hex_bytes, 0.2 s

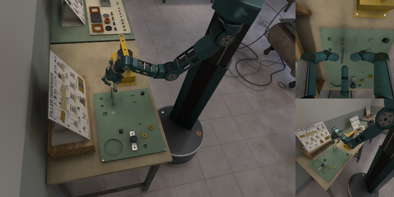R -72 1057 858, 0 100 1, 97 0 -25, 32, tips 0 -25 136, 21 12 136, -21 12 136. Base. Camera 1974, 11 80 59, 99 -13 0

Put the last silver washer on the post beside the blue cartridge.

6008C38BA7F0803721C7B800800800800800800800800800800800800
